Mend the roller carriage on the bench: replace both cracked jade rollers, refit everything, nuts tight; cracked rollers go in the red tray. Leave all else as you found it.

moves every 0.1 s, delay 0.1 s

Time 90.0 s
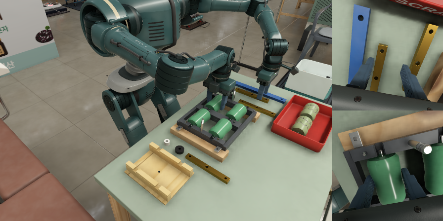C539 R551637434501600500575500433051e506568376 L603640455500600500434500425046e603565527

L485505525
L489510517500499500500
L494514508
L498516502
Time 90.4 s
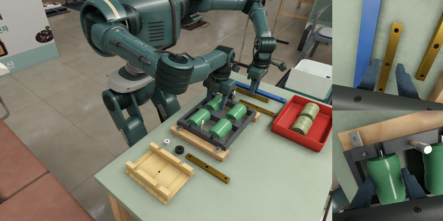C539 R551637434501600500575500433051e506568376 L598643465500600500435500424032e601565536

L500513500
L501507500
L500503500
hold
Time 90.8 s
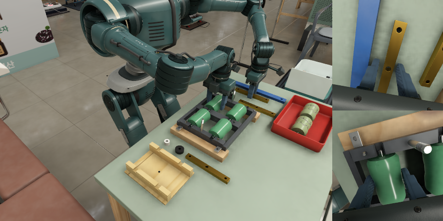C539 R551637434501600500575500433051e506568376 L598647465500600500435500424032e601567536

hold
hold
R500499500500500500500
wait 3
R500500500500500500512 L501500500500500500481
hold
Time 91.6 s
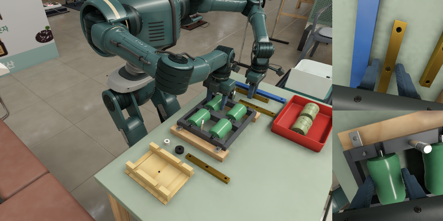C539 R551637434501600500575500433052e506568376 L598647465500600500435500424031e601567536

L500500500
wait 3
L500500500500500500495
hold
R500496501
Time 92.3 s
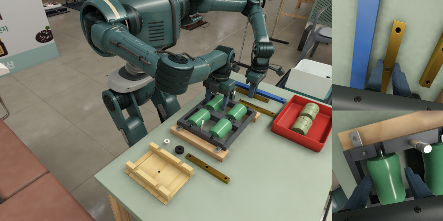C539 R551637434501600500575500433063e506568376 L598647465500600500435500424017e601567536

R500486501
R500478500499499500500 L500498501
R500475499 L500493501
R499475496500496500500 L498483499
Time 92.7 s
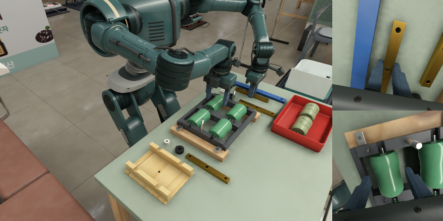C539 R551630434501600500575499434063e506565376 L598647465500600500435500424017e601567536

R497479488500485500500 L495471495
R494483477500474500500 L490462489
R491485465500468501500 L482460481
R489486456500467501500 L475464474
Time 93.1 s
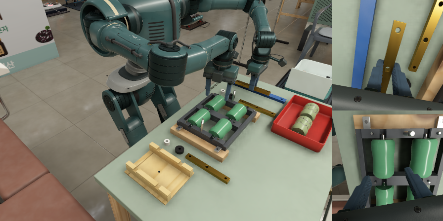C539 R549621427501600500590499457063e502559372 L594634462500600500435500424017e601564536

R488490452500469500500 L470470470501501500500
R488493451500471500500 L468476468e506489459
R488496450500472501500 L466482466
R488499451500473501500 L465486464
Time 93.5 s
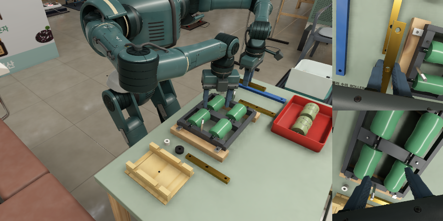C539 R544617405501600500600499503063e486556361 L581621448501600501434501425017e604559522

R488503451500474500500 L465491463
R488508451500474500500 L465495463
R488513453500473500500 L464501463
R489518455499473500500 L465507464
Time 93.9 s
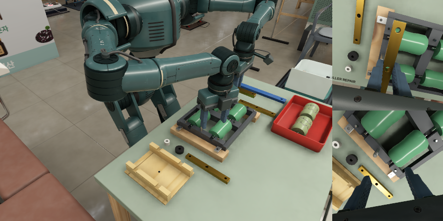C539 R538619384500600500591499542063e471557355 L565618432500600501434501425017e603558500

R490524458499473500500 L468513467
R492528465500476500500 L473516473e486507467
R494528474500484500500 L482516481e488506476
R496525484499492500500 L489513489
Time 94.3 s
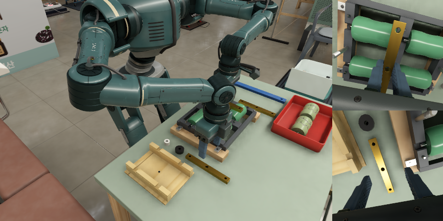C539 R533630366500600500570500572063e461561353 L551624419500600501434501425017e596561481

R498518493 L494508494
R499512499 L498504498
R500507500500500500500 L499501499
R501503500
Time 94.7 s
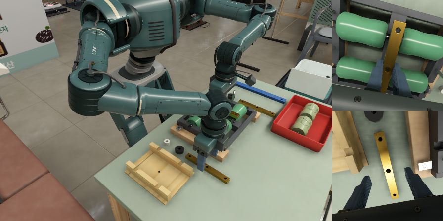C539 R532637363500600499566500575063e460565353 L549628417500600501434500425017e593564477

L500499500500501500500
R500500501
hold
hold
hold
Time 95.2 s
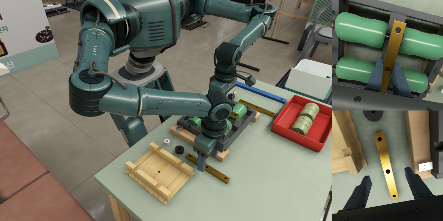C539 R533638363500600499566500575063e461565353 L549628417500600501434500425017e593564477

L501501500
L501502499
L501504499
L500505500
L500505500
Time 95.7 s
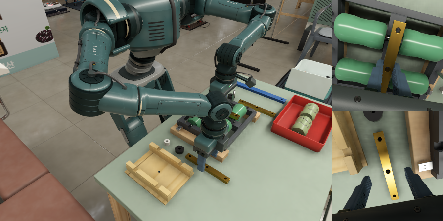C539 R533638363500600500566500575063e461565353 L549629416500600501434500425017e593564477

L500504500
L500505501
L500505501
L500504500
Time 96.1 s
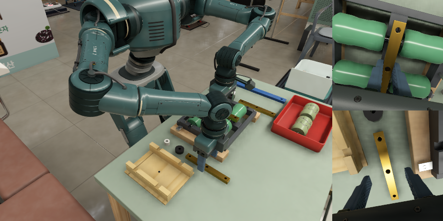C539 R533638363500600500566500575063e461565353 L549632416500600500434500425017e593566477

L500504500
L500505500
L500504500
hold
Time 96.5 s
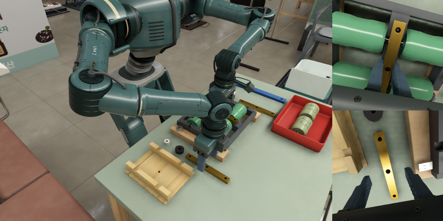C539 R533638363500600500566500575063e461565353 L549634417500600501434500425017e593567477

hold
L500500500500500501514
hold
hold
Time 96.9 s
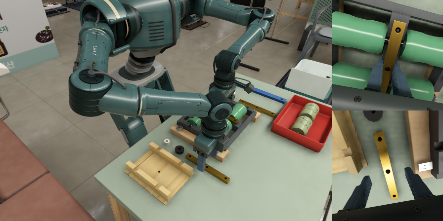C539 R533638363500600499566500575063e461565353 L549635416500600500434500425020e593567477

L500499500
L500498500
L500495500
L499486500
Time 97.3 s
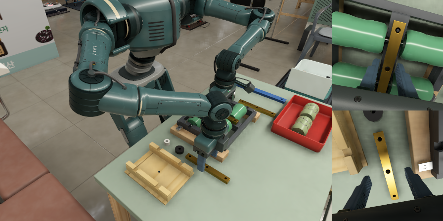C539 R533638363500600499566500575063e461565353 L549634416500600500434500425031e593567477

L501478501
L510480506
L521486512
L533491518
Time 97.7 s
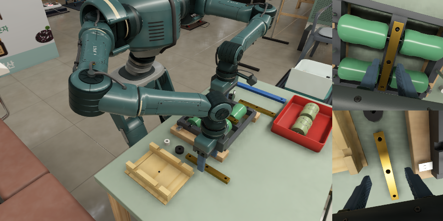C539 R533638363500600500566500575063e461565353 L551627417500600500434500425031e594563479

L542495523
L546499525
L546503525
L544509524
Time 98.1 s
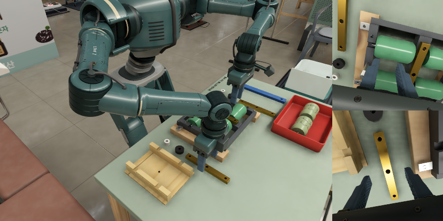C539 R533638364500600500566500575063e461565353 L569624427500600500434500425031e601561494

L543515523
L540522521
L534525519e501507520
L524523513e500506512
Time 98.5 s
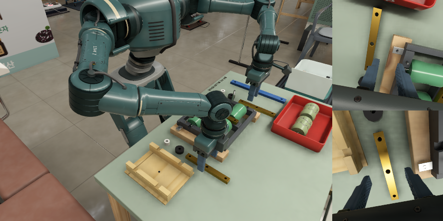C539 R533638364500600500566500575063e461565353 L588631437499600500434500425031e604564509

L515518507e500504508
L507513504
L503507502
L501503501
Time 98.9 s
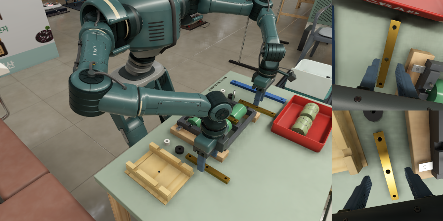C539 R533638363500600500566500575063e461565353 L595639441499600500434500425031e604566513

hold
hold
hold
R500506500500500500469 L500505500
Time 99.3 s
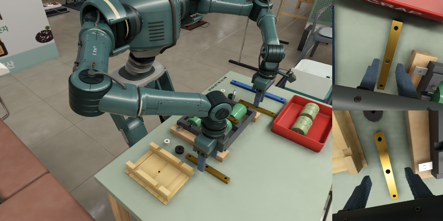C539 R533638364500600499566500575063e461565353 L596640441500600500434500425031e604566513

R500511500 L500511500
R500515500 L500515500
R500515500e504503501 L500515500
R500511500 L500511500
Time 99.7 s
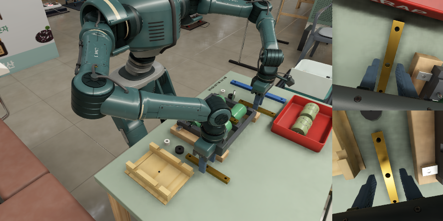C539 R533643364500600500566500575040e461567354 L595645441499600501434500425031e603568513

R500506500 L500506499
hold
R500501500
hold
